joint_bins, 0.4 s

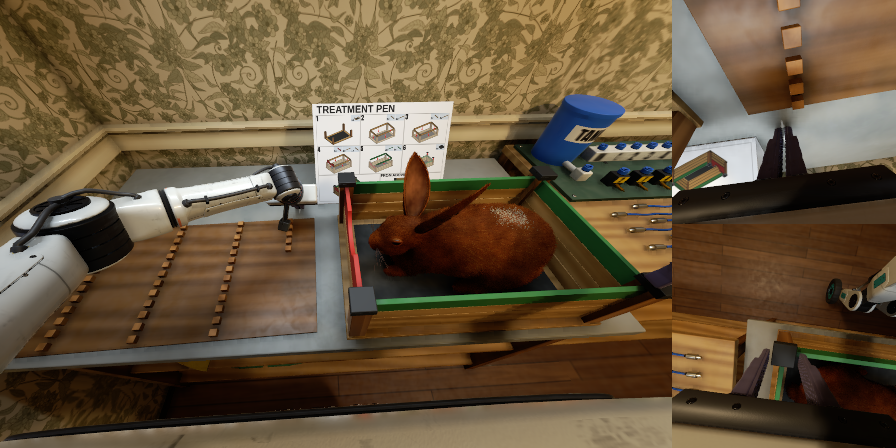R joints 118 104 -102 100 86 -106 -4, 289 -586 994, 1 0 -100, 1 100 0, 51. L joints 73 17 -94 70 44 -59 68, 669 87 823, 57 0 -82, 1 100 0, 6. Torso joints 375. Base. Head -3 50. Camera 147 -4 1340, 64 -3 -77, -5 -100 0

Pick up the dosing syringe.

129 88 131 124 147 124 165 102 146 146 131 162 139 108 130 0 128 128 128 128 128 128
